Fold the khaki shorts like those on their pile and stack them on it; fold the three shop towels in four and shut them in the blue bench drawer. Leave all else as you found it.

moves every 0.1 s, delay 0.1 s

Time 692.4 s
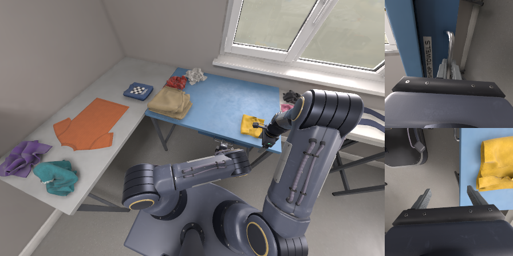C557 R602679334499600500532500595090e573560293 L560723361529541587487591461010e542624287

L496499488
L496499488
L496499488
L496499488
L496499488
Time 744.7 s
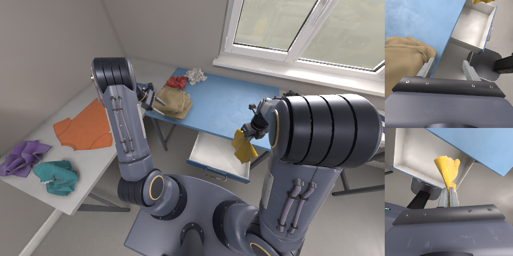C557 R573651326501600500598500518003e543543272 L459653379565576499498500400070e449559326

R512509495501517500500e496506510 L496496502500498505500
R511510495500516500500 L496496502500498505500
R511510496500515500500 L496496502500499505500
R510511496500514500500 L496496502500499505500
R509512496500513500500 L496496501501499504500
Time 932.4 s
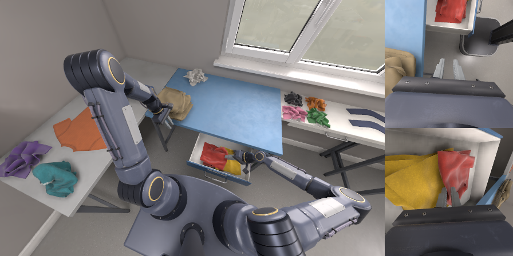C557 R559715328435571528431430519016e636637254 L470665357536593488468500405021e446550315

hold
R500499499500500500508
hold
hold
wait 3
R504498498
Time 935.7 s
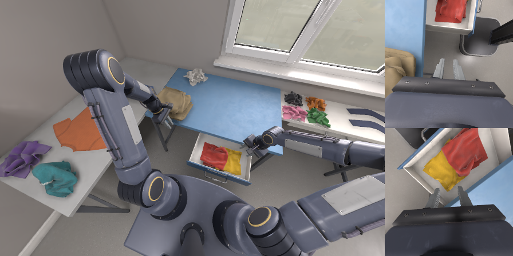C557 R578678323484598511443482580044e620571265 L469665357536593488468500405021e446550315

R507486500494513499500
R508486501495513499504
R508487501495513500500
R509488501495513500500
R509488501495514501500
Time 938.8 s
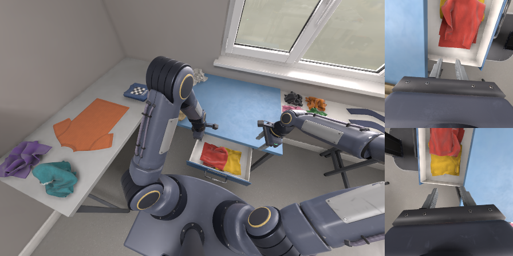C557 R591662326483599502515500599055e615563259 L519685347513599507469511406032e497557313

L526532498504500506500
L521532499503500505500
L515530500503500503500
L507526502
L502522503501500500500
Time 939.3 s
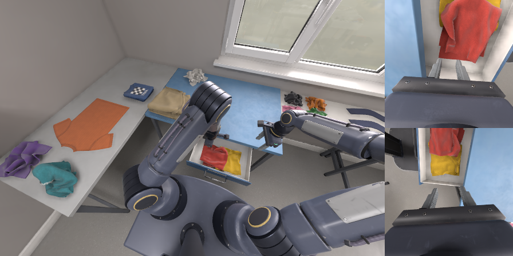C557 R590662326483599502515500599055e615563259 L530700346505599513468513406035e514570310

L501520503
L501519502
L501518502
L500516501
L500514501
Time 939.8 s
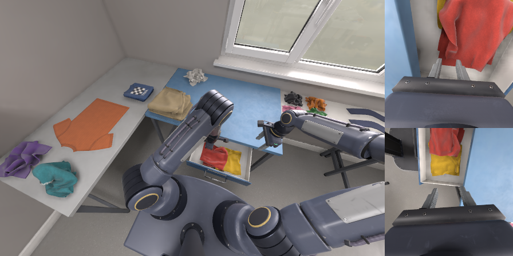C557 R590662326483599502515500599055e615563259 L532712348504599513468514406035e518580315

L500512500
L499507500
hold
hold
hold
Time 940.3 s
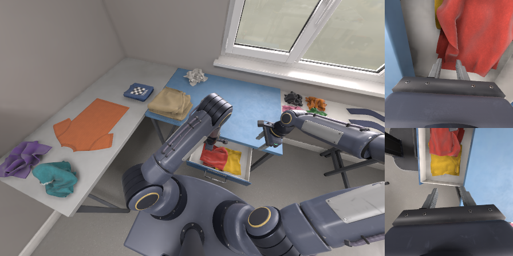C557 R590662326483599502515500599055e615563259 L532717348505599513468514406035e519585317

hold
hold
L499499500
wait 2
L499503500
L499506500500500500497
L499507499
L499506499
L499505500
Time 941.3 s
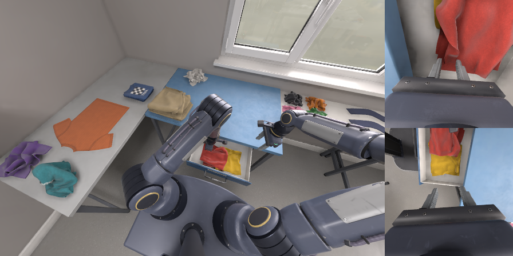C557 R590662326483599502515500599055e615563259 L532720348504599513468514406032e520587318

L499503500
hold
hold
L499500500500500500493
hold
L499500499
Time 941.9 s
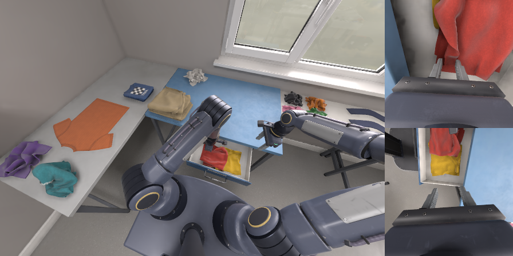C557 R590662326483599502515500599055e615563259 L532721349504599513468514406032e520588319

L499500499
hold
hold
L499499500500500500494
hold
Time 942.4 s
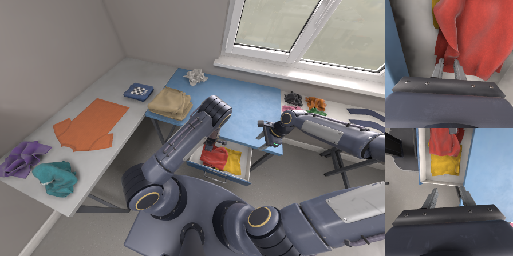C557 R590662326483599502515500599055e615563259 L532721348504599513468514406019e520588319

L499500499
hold
hold
L499499500500500500493
hold
hold
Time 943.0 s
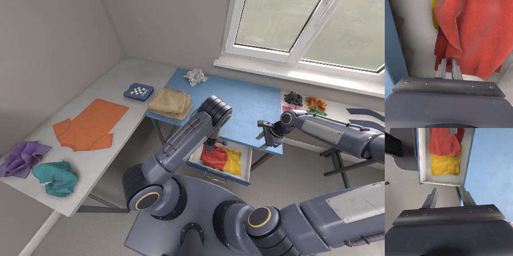C557 R590662326483599502515500599055e615563259 L532721348504599513468514406012e520588319

hold
L499500499500500500496
hold
hold
L500499500
L500499500500500499495
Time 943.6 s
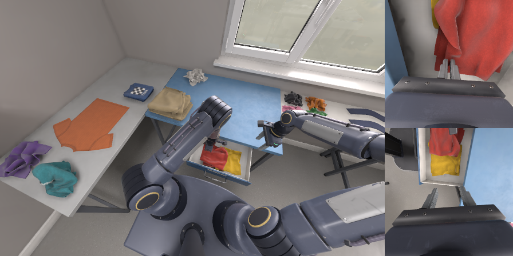C557 R590662326483599502515500599055e615563259 L532721348504599513468514406006e520588318

hold
L498499499500500500500
hold
hold
hold
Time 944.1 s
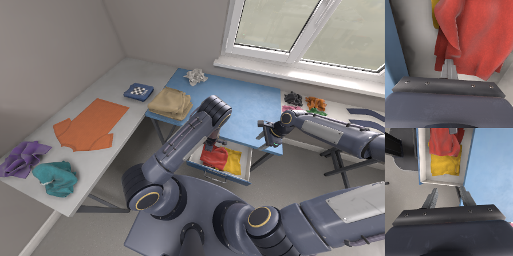C557 R590662326483599502515500599055e615563259 L532721348504599513468514406000e520588319

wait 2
L499495499
L498490498
L497487497
L497486497
L497485497
L498484498
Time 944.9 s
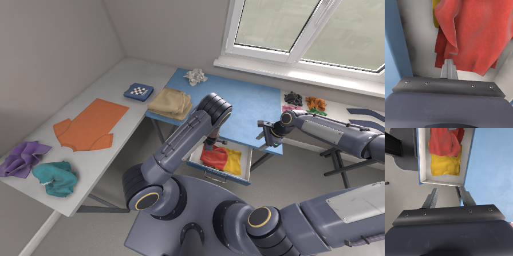C557 R590662326483599502515500599055e615563259 L531717347504599513468514406000e519584317

L497484497
L497484497
L497483496
L497482497e498486490
L497481497
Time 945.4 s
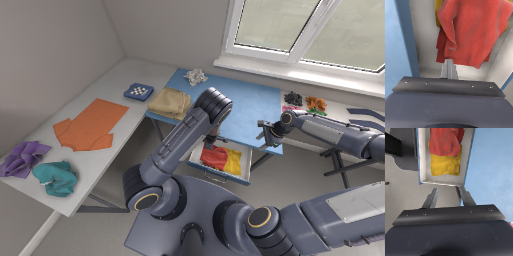C557 R590662326483599502515500599055e615563259 L530707346504599513468514406000e516574313

L498481496
L497481496
L497480497
L497478497499499499500
L497477496
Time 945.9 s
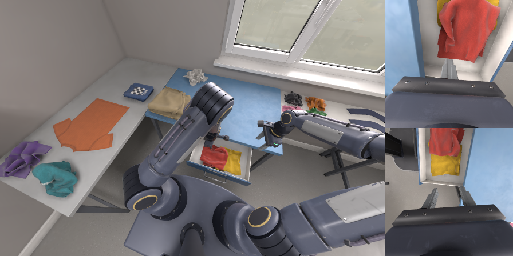C557 R590662326483599502515500599055e615563259 L529697344504599513468514406000e513566307

L497477496499498499500
L497476496498498499500
L497474496498498498500
L496473496498498498500
L496473496498497498500
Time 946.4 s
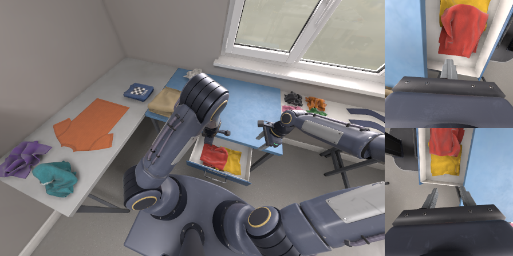C557 R590662326483599502515500599055e615563259 L528684343507599510472512405000e505556302

L497472496497497498500e486484487
L497471496497498498500
L497473496498498498500
L497483497499498499500
hold
